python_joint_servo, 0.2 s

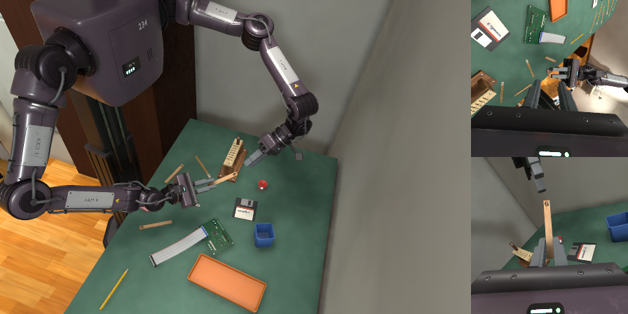R joints 16 48 -82 96 23 18 -120, 394 -20 188, 55 82 -16, 71 -57 -41, 12. L joints 82 20 -110 54 -70 55 -75, 493 69 274, -47 -57 -67, -15 -70 70, 30. Torso joints 945. Base. Camera 730 -586 1077, -27 61 -75, 88 48 7
right.servo_j([0.284, 0.836, -1.437, 1.675, 0.408, 0.314, -2.087])
right.gripper.move(0.012)
left.servo_j([1.431, 0.346, -1.920, 0.943, -1.229, 0.951, -1.312])
left.gripper.move(0.030)
torso.move(0.945)
base.move(0.000, 0.000, 0.000)

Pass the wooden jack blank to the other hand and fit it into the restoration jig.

right.gripper.move(0.000)
left.servo_j([1.400, 0.350, -1.889, 0.968, -1.207, 0.908, -1.285])
